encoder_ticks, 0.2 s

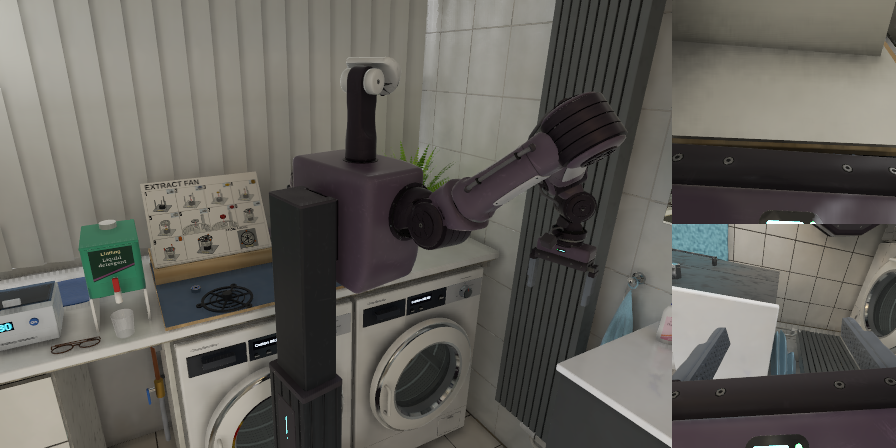R joints -6 133 3 128 -58 30 135, 366 -340 245, 0 0 -100, -9 100 0, 110. L joints 30 56 -9 7 -53 -94 -8, 115 752 28, -91 19 -37, 20 98 0, 110. Torso joints 831. Base. Camera -582 -763 739, 56 75 -34, 80 -60 0
1983,3556,2083,3507,1390,2384,3583,110,2390,2689,1949,2132,1445,974,1954,110,831,0,0,2048

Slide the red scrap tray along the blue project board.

1983,3556,2083,3507,1390,2384,3583,110,2391,2690,1950,2132,1441,975,1955,107,831,0,0,2048
